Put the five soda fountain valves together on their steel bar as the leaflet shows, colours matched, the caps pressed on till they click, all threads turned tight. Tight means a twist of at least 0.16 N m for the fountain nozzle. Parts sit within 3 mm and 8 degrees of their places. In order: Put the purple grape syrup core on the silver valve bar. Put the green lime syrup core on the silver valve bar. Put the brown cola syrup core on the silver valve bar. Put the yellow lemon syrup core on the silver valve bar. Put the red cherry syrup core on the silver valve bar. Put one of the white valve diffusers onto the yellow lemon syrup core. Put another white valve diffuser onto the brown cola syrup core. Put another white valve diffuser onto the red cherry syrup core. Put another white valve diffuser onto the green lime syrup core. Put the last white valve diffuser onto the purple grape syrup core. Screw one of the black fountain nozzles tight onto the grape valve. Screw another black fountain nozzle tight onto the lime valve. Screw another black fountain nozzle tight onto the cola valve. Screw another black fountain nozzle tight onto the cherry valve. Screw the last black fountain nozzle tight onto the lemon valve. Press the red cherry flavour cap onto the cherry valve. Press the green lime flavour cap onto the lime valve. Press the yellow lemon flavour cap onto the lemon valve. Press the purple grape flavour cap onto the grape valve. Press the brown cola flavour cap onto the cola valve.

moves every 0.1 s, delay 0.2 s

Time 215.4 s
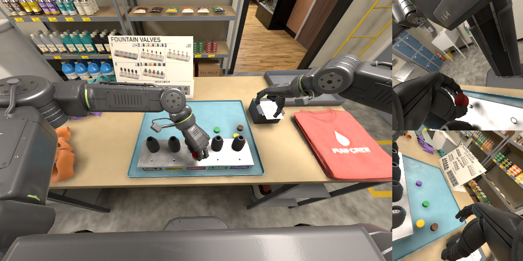C553 R564588342500600500443500582066t512500604i520578606m506578605r492534556l482533550e624539264 L500607306500600499426501567021t513477604i520443605m505444605r492464547l482465543e415549305 E499553

L499510500
L499519501
L499520501
L499514500
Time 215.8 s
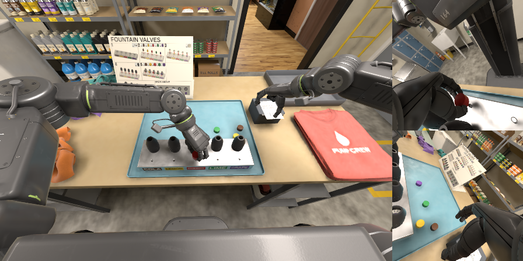C553 R564588342500600500443500582066t512500604i520578606m506578605r492534556l482533550e624539264 L500610307500600499426501567021t513477604i520444605m505444605r492464547l481465543e415551305 E499553

L499508499
L499507498
hold
hold
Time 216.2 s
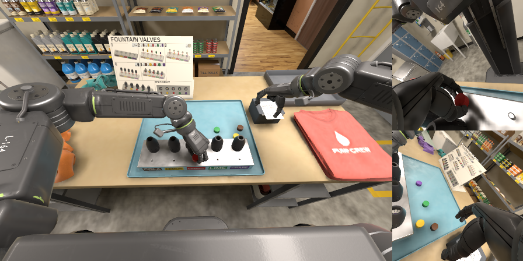C553 R564588342500600500443500582066t512500604i520578606m506578605r492534556l482533550e624539264 L500614307500600499426501567021t513477604i520444605m505444605r492464547l481465543e415554305 E499553

hold
hold
L499503499t501485496i499509498m500506498
L499507499t502479493i498511497m500509497
L499508499t502479493
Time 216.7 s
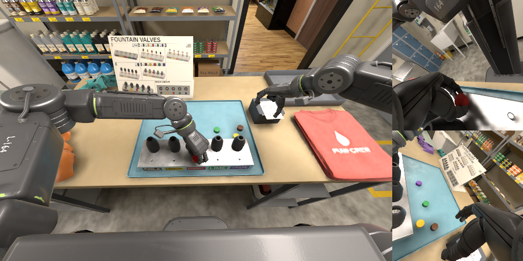C553 R564588342500600500443500582066t512500604i520578606m506578605r492534556l482533550e624539264 L500615307500600499426501567021t513477604i520444605m505444605r492464547l481465543e415554305 E499553

L499507499t502478492i498513496m500510496
L499507499t502475491i499514496m500511496
Lt503472489i498516495m499512495
L499503499t503469487i498516494m499513495
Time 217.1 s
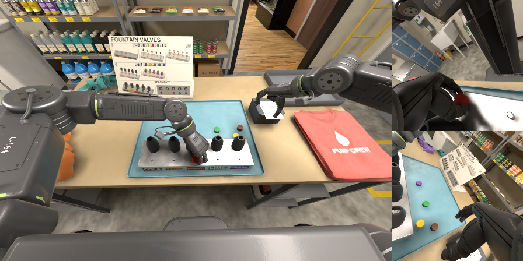C553 R564588342500600500443500582066t512500604i520578606m506578605r492534556l482533550e624539265 L500617307501600499426501567019t513476604i519444605m505445604r492464547l481465543e416556306 E499553

L499500499t503470487m499512495
L499497500t503471488i498515495m500511496
L499495499t503472489
Lt503474490i498514496m500510496
L499496499t502479492i498513496m500509496
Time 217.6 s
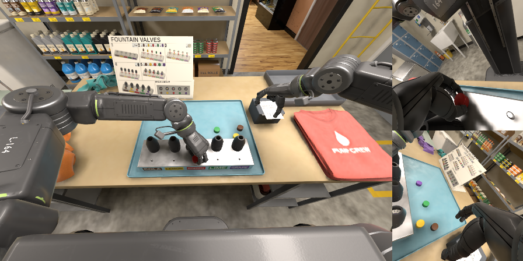C553 R564588342500600500443500582066t512500604i520578606m506578605r492534556l482533550e624539264 L500616307500600499426501567018t513476604i520444605m505445605r492464547l481465543e416555305 E499553

Li498512496
Lt502481494m500508497
Lt502483494i499511496m500507497
Lt501487496i499508498m500505498
Lt500495499i500503499m500502499
Lt499500500i499500500m500499500
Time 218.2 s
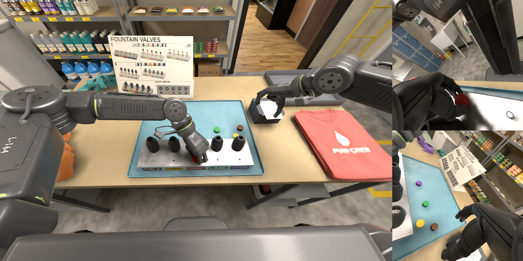C553 R564588342500600500443500582066t512500604i520578606m506578605r492534556l482533550e624539264 L500616307500600499426501567020t513477604i520443605m505444605r492464547l481465543e415555305 E499553

Lt500501500i500499500
L499497499t500501500i500498500m500499500
L499494499t500501500i500498500m500498500e501492501
L499488499t500506500i499495500m500495500r500501501l500501501e501489501
L499477499t500511500i500490500m500489500r500502503l501502502e499486500
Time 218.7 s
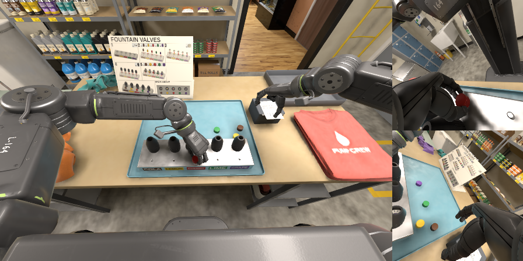C553 R564588342500600500443500582066t512500604i520578606m506578605r492534556l482533550e624539264 L500616307500600499426501567025t513479605i520441606m505442606r492464547l481465543e415555305 E499553

L500466500t500511500i500491500m500490500r500501505l501503503
L505456509500498500500l501501504
L512454520500495501500r500500502l500500503
L521467536500492500500r500500502l500500502e524484509
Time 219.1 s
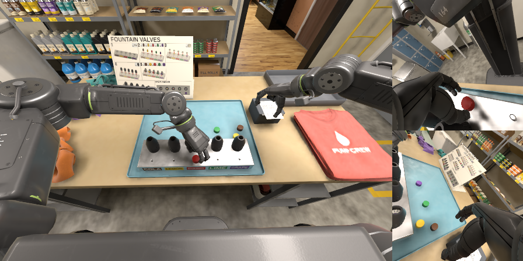C553 R564588342500600500443500582066t512500604i520578606m506578605r492534556l482533550e624539264 L500609307501600500426501567043t513488605i520432606m505433606r492466550l482467545e415550305 E499553

L528483548500489500500
L532494556500487500500r500500502l500500501
L534498558501487500500l500500501
L534501558501486500500r500500502l500500501
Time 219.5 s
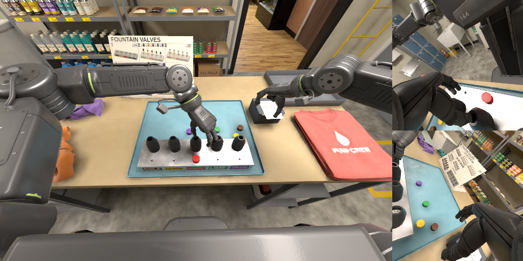C553 R564588342500600500443500582066t512500604i520578606m506578605r492534556l482533550e624539264 L508596321500600499419501559048t513491605i520430606m505430606r492466553l482467548e425545309 E499553

L532504555501487500500l500500502e551508508
L527515546501489499500e548512506
L520526534502491499500
L511531520
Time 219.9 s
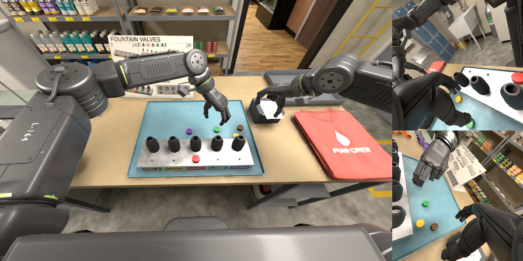C553 R564588342500600500443500582066t512500604i520578606m506578605r492534556l482533550e624539264 L520596341500600498411501545048t513492605i520430606m505430606r492466555l482467550e443548312 E499553

L504527509502497500500
L500519502
L499511499
hold
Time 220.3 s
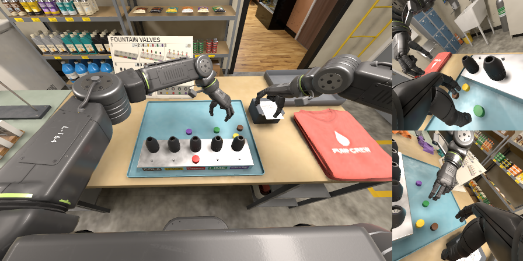C553 R564588342500600500443500582066t512500604i520578606m506578605r492534556l482533550e623539264 L525606348500600499408501540048t513492605i520430606m505430606r492466555l482467550e449554312 E499553

hold
hold
hold
L498514499t500495500i500504500m500505500
L498529499
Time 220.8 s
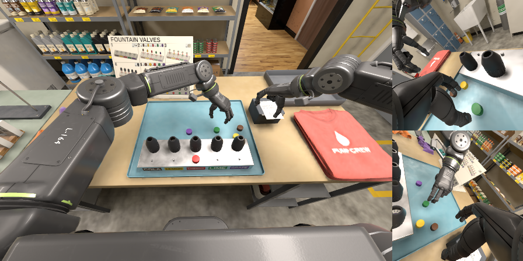C553 R564588342500600500443500582066t512500604i520578606m506578605r492534556l482533550e624539264 L525608348500600500408500539048t513492605i520430606m505430606r492466555l482467550e449554312 E499553

L498542499i500505500m500505500e509523498
L499544500i500502499m500502499
L499535499t501487498i500507499m500507498r500500499l501500498
L499523498t500499500i500501500m500501500r500501500l501500500
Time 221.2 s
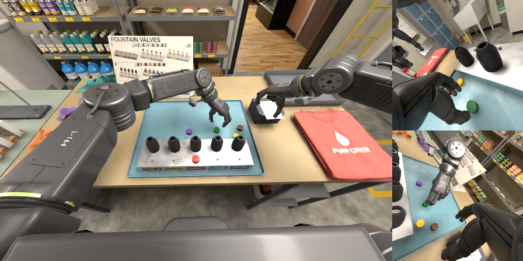C553 R564588342500600500443500582066t512500604i520578606m506578605r492534556l482533550e624539264 L524618348500600499408500539039t513487605i520435606m505436606r492466555l482467550e451561311 E499553

Lt500490498i500505499m500504499r500500499l500500499
L499503499t499504501i500498501m500497501r500500501l500500501
L499500499i500498500
Lt500506501
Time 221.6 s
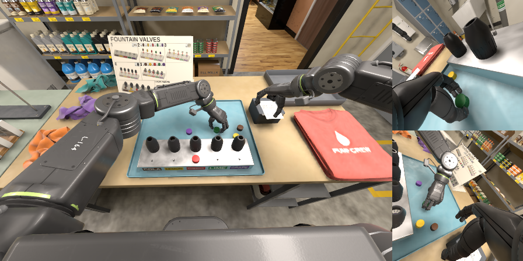C553 R564588342500600500443500582066t512500604i520578606m506578605r492534556l482533550e623539264 L524626348500600499408500539029t513481604i520439605m505439605r492466555l482467550e452564311 E499553

Li500499500
Lt500495500i500503500m500503500
Lt500493500i500505500m500505500
Lm500505500
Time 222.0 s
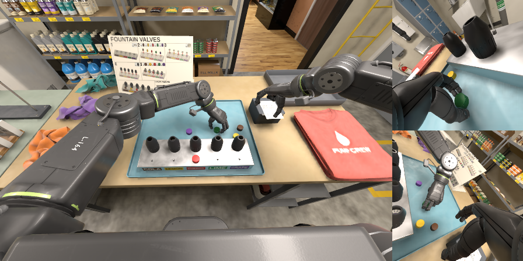C553 R564588342500600500443500582066t512500604i520578606m506578605r492534556l482533550e624539264 L524626348500600500408500539035t513484605i520437605m505437605r492466556l482467550e452565311 E499553

Lt500496500i500504500m500505500
Lt500499500m500502500
Lt500494498m500502499r500500499l500500499
L499498499t501488496i499504499m500504498r500500497l500500498
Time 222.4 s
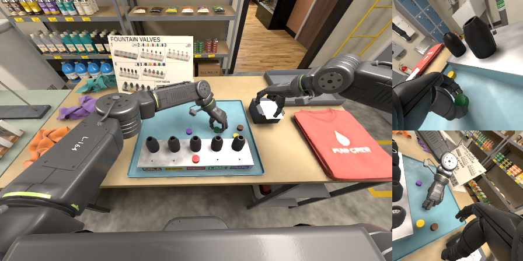C553 R564588342500600500443500582066t512500604i520578606m506578605r492534556l482533550e624539264 L524626348500600500408500539023t513479605i520442605m505442606r492466556l482467550e452565311 E499553

L499494499t501484495i499506498m500506497
L499487499t501487496r500500497l501500498
L499475498i499507498m500508497l501500498
L499462499r500500498
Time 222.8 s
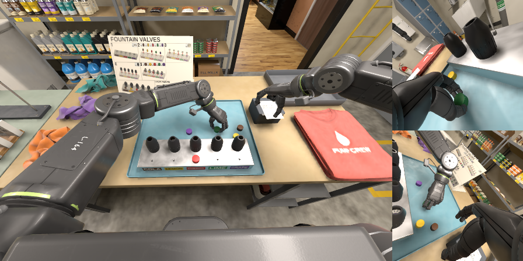C553 R564588342500600500443500582066t512500604i520578606m506578605r492534556l482533550e624539264 L524625348500600500408500540020t513475604i520443605m505442605r492466553l482467548e451564311 E499553

L499447499m500507498r500500498l500500498e493469503
L499437496500501500500e493463503
L497439482500504500500r499500498l500500498e486465502
L496449465500508500500e480469500
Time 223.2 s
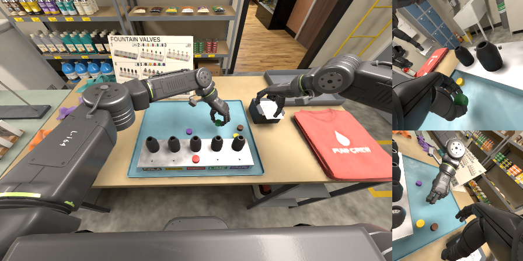C553 R564588342500600500443500582066t512500604i520578606m506578605r492534556l482533550e624539264 L524608348500600500408500540020t513476604i520443605m505443605r492466550l482467546e448554312 E499553

L494468447499512500500
L493485434499515500500r500499498l500499499
L493496428499516500500e476494497
L493501428499516500500e481496497
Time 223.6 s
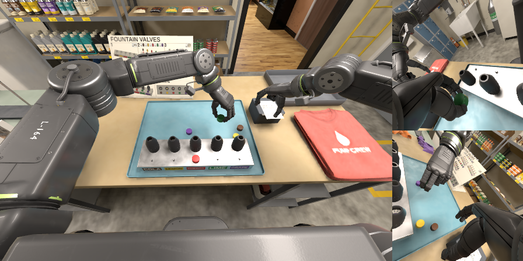C553 R564588342500600500443500582066t512500604i520578606m506578605r492534556l482533550e624539264 L523595333500600501414500551020t513476604i520443605m505443605r491466549l482467544e439545312 E499553

L493512437499514500500e487501498
L495524450498511500500e495511500
L496530469498507500500t500487497r500499499l500499499e500515501
L498528485499504500500
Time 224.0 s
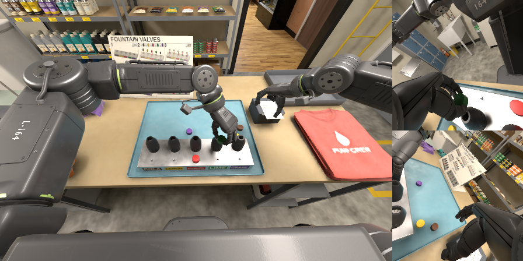C553 R564588342500600500443500582066t512500604i520578606m506578605r492534556l482533550e624539264 L521598311500600501424499564020t513476604i520443605m505443605r492466548l482466544e433545311 E499553

L499520494
L500511498
L499505498
hold
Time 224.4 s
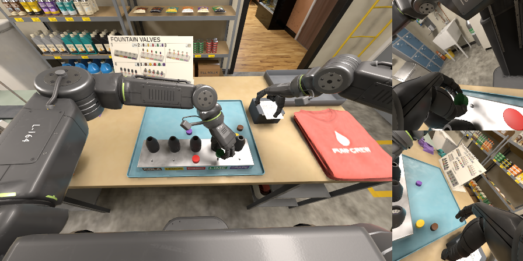C553 R564588342500600500443500582066t512500604i520578606m506578605r492534556l482533550e624539264 L521606307500600500426500567020t513476604i520443605m505443605r492465547l482465543e434549311 E499553

hold
hold
L498510500
L497519500
L498520499
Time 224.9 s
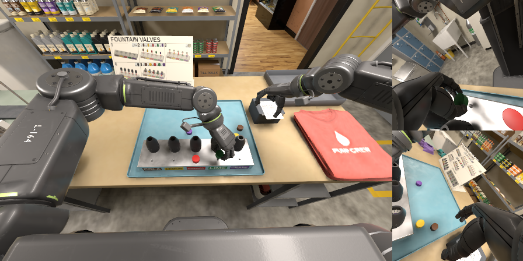C553 R564588342500600500443500582066t512500604i520578606m506578605r492534556l482533550e624539264 L521607307500600500426500567020t513476604i520443605m505443605r492465547l482465543e434549311 E499553

L499513499
L499508499
L499507499
hold
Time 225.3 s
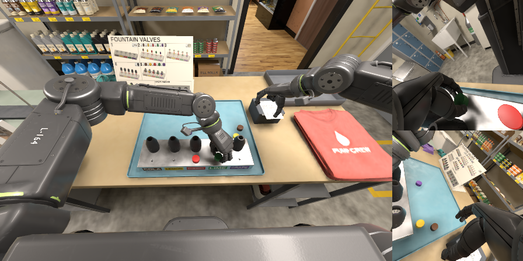C553 R564588342500600500443500582066t512500604i520578606m506578605r492534556l482533550e624539264 L520613307500600500426500567020t513476604i520443605m505443605r492465547l482465543e434553311 E499553

hold
hold
hold
L499504499t501479492i499511497m500511496
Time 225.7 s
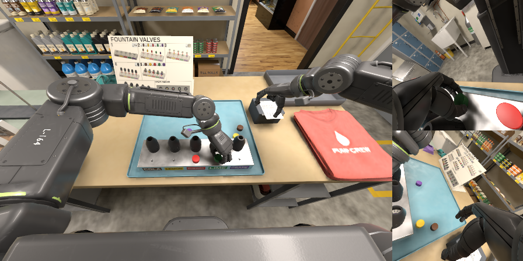C553 R564588342500600500443500582066t512500604i520578606m506578605r492534556l482533550e624539264 L520615307500600500426500567020t513476604i520443605m505443605r492465547l482465543e434554311 E499553

L499507499t503472488i499515496m500515494
L499508499t503471487r500499500
L499507499t503471487i498515495m499517493
L499507499i497514495
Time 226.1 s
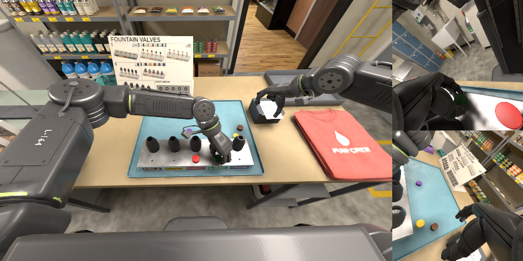C553 R564588342500600500443500582066t512500604i520578606m506578605r492534556l482533550e624539264 L520616307500600500426500567018t513475604i521444605m506443605r492464547l482465543e434555311 E499553

Lt503473488i497513496m499516494
L499502500t503473489i498511497m500514495
L499499500e500498500
L499497500t504474489e499497500
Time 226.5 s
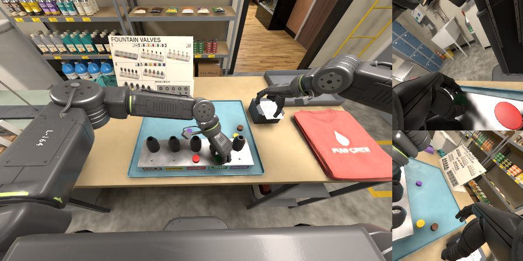C553 R564588342500600500443500582066t512500604i520578606m506578605r492534556l482533550e624539265 L520617307500600500426500567018t512475604i520445605m504443604r492464547l482465543e435556311 E499553

L499496499t503475490m500513495e499496500
L499496499t503477491i498511496e499497500
L499496499t503478492i498510497m500513496e499496500
Lm500512496
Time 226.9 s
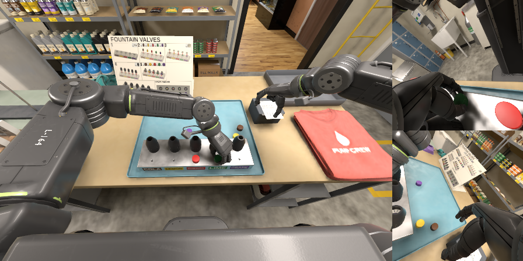C553 R564588342500600499443500582066t512500604i520578606m506578605r492534556l482533550e623539264 L520616307500600500426500567019t512475604i521445605m505443605r492464547l482465543e434555311 E499553

Lt503479492
Lt503480493i498510497
R500499498 Lt502485495i498507498m499509497
R508499499 Lt500495499i499502499m500503499
R519499499 Lt500501500i500499500m500499500
